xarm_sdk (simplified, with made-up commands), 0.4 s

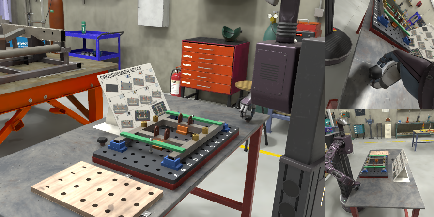R 405 -387 13, 0 0 -100, 19 98 0, 46, tips 13 10 105, 20 69 105, 6 69 105, -8 34 55, -18 33 50. Base. Camera -544 1111 588, 70 -65 -31, -68 -74 3
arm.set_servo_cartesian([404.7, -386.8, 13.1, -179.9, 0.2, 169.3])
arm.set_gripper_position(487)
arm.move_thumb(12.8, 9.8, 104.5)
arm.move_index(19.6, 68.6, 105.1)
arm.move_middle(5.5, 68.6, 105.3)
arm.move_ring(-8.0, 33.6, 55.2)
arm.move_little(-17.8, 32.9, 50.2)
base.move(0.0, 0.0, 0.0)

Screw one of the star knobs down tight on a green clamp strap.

arm.set_servo_cartesian([403.9, -387.1, 8.5, -179.8, 0.2, 169.2])
arm.set_gripper_position(313)
arm.move_thumb(12.9, 17.9, 104.5)
arm.move_index(20.1, 59.1, 105.1)
arm.move_middle(5.5, 59.2, 105.3)
arm.move_ring(-8.1, 33.9, 55.2)
arm.move_little(-17.5, 32.9, 50.0)
base.move(-0.1, 0.0, 0.0)
